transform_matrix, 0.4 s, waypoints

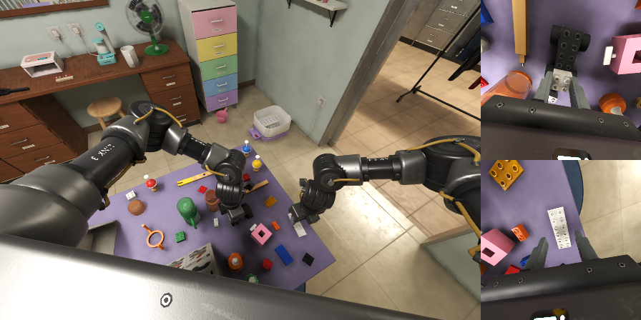R 404 -170 56, 0 0 -100, 46 -89 0, 50. L 383 86 47, 0 0 -100, -82 -58 0, 31. Base. Camera 123 12 750, 60 10 -80, 16 -99 0
right matrix: 0.889 0.457 0.001 0.404 0.457 -0.889 -0.001 -0.170 0.001 0.001 -1.000 0.056; gripper: 0.050
left matrix: 0.577 -0.817 -0.001 0.383 -0.817 -0.577 -0.004 0.086 0.002 0.003 -1.000 0.047; gripper: 0.031
base: 0.000 0.000 0.000

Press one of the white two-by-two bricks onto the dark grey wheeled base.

right matrix: 0.886 0.463 -0.003 0.404 0.463 -0.886 -0.001 -0.170 -0.003 0.000 -1.000 0.057
left matrix: 0.569 -0.823 0.003 0.383 -0.823 -0.569 -0.005 0.086 0.006 0.001 -1.000 0.047; gripper: 0.043
